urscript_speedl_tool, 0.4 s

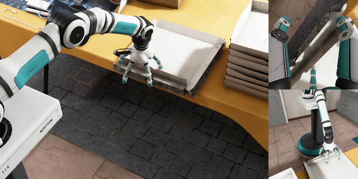R -36 1291 1384, -8 98 16, 70 -6 71, 158, tips 0 -90 147, 86 -28 147, 53 73 147, -53 73 147, -85 -28 147. Camera 1334, -3 71 70, 100 5 0

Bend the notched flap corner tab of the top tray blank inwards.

speedl(in_tool([0.033, 0.010, 0.020, -0.02, 0.02, 0.34]), a=5)
rq_move(0)
set_thumb([0.000, 0.000, 0.000])
set_index([0.000, 0.000, 0.000])
set_middle([0.000, 0.000, 0.000])
set_ring([0.000, 0.000, 0.000])
set_little([0.000, 0.000, 0.000])
